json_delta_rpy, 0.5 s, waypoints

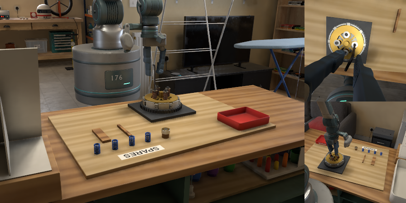R 456 0 163, 8 -3 -100, -18 -98 1, 28. Base. Camera 1462 -563 431, -82 47 -32, 49 87 1

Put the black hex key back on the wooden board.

{"arm": {"position": {"x": 23.3, "y": -9.7, "z": 0.5}, "rotation": {"roll": 3.6, "pitch": 7.2, "yaw": -20.6}}, "base": {"forward": 0.0, "left": 0.1, "turn_left": 0.0}}
